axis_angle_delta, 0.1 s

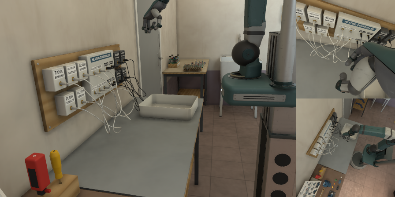R 457 80 549, -15 36 -92, 87 -39 -30, 12, tips 17 28 106, 18 66 108, 6 44 74. Base. Camera 173 1135 566, 28 -92 -28, -96 -28 -5

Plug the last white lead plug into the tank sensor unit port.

position: -1.4 -1.9 1.2; rotation: -0.54 0.09 0.83 6.6; gripper: 1.2; thumb: 0.0 0.0 0.1; index: 0.0 0.0 0.0; middle: 0.0 0.0 0.0
base: 0.0 0.0 0.0
